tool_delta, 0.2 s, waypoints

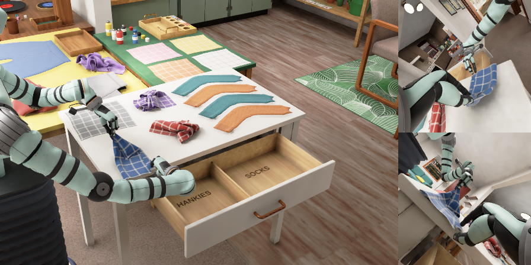R -148 994 1258, -36 74 57, -40 -68 62, 10, tips 13 23 105, 13 55 106, 5 37 63. L -310 904 1358, 16 98 -7, -91 17 37, 0, tips 12 -32 106, 14 -44 106, 6 -38 53. Base. Camera 1853, 1 55 84, 100 -2 0

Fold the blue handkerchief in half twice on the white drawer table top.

R501498500499498501502t500498500i500503500m500500500 L501499500t502480492i503519492m500500500 B500500500
